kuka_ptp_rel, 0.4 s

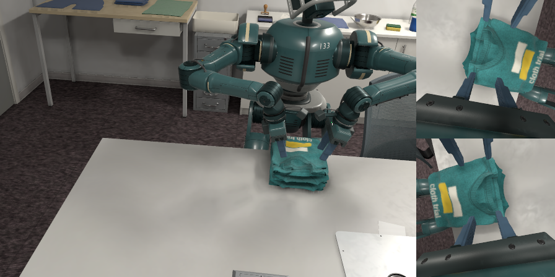R joints 85 34 -82 95 -78 84 -31, 452 -73 852, -14 30 -95, 99 4 -13, 44. L joints 101 31 -104 96 -67 69 -28, 450 55 852, -11 -29 -95, -99 -3 12, 44. Torso joints 267. Base. Camera 1613 -212 1559, -86 -7 -51, -11 99 3

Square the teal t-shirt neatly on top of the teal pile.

R: PTP_REL {A1 -0.30, A2 -0.63, A3 -0.27, A4 -1.12, A5 -0.16, A6 0.10, A7 -0.67}
L: PTP_REL {A1 -0.56, A2 -0.20, A3 -0.08, A4 -0.82, A5 0.15, A6 -0.06, A7 -0.20}
